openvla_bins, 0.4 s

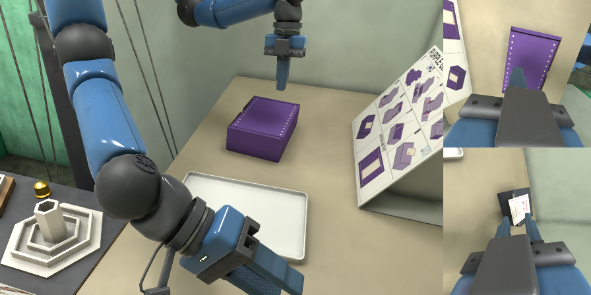R 74 173 406, 81 57 12, 50 -57 -65, 34. L 153 -160 842, -4 93 36, -93 -17 34, 0. Base. Camera 483, 4 -84 -54

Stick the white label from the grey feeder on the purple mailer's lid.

131 145 136 128 128 128 92 134 129 125 123 129 125 0 128 128 128
